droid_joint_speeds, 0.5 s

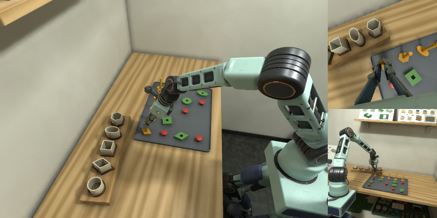R joints -18 36 -40 102 -126 -31 -49, 639 -110 910, 45 -3 -89, -8 -100 0, 11. Torso joints 302. Base. Camera 454 461 1606, 13 -69 -71, -98 -20 1

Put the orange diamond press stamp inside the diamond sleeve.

[-0.32, -0.04, -0.16, -0.31, -0.29, -0.34, 0.34, 1.00, 0.000, 0.000, 0.000, 0.000]
